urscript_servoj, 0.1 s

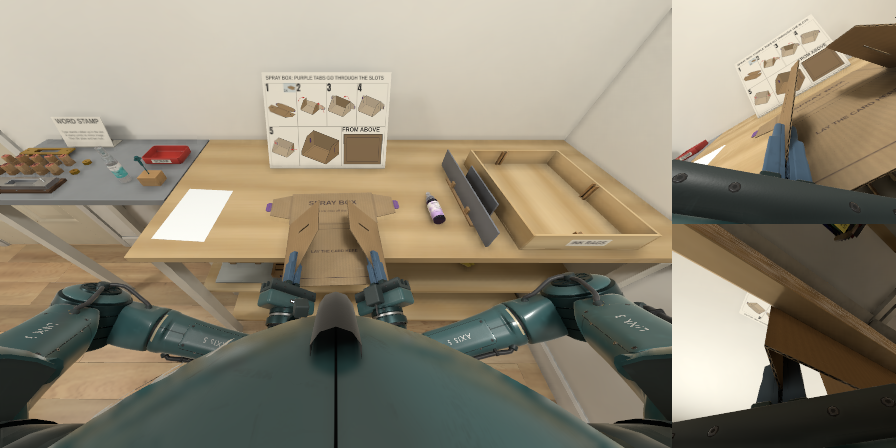R joints 47 33 -116 114 -62 -97 -113, 397 -86 819, 99 13 11, -2 72 -69, 2. L joints 43 33 -113 113 -62 -98 -114, 398 95 815, 99 -6 10, 3 -72 -69, 2. Torso joints 341. Base. Head 0 49. Camera 107 0 1266, 66 0 -75, 0 -100 0
servoj([0.8153, 0.5736, -2.0314, 1.9819, -1.0888, -1.6853, -1.9690]) # right
rq_move(252) # right
servoj([0.7545, 0.5698, -1.9652, 1.9670, -1.0846, -1.7174, -1.9978]) # left
rq_move(251) # left
set_torso([0.341])
set_base([0.000, 0.000, 0.0000])
set_head([-0.0004, 0.8486])

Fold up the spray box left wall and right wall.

servoj([0.8200, 0.5802, -2.0369, 1.9866, -1.0790, -1.6742, -1.9817]) # right
rq_move(255) # right
servoj([0.7600, 0.5735, -1.9684, 1.9685, -1.0763, -1.7105, -2.0178]) # left
rq_move(255) # left
set_base([0.000, 0.000, 0.0001])
set_head([0.0004, 0.8460])
